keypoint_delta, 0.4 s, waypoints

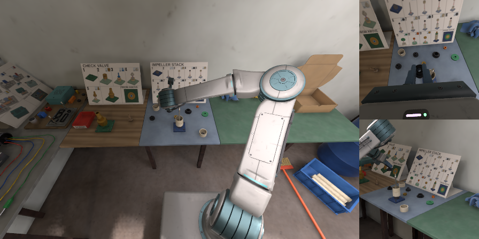R -46 495 577, -2 70 72, 100 0 2, 15. Camera 1525, 0 74 67, 100 0 0

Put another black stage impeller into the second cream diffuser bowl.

R541507509517500500487500499
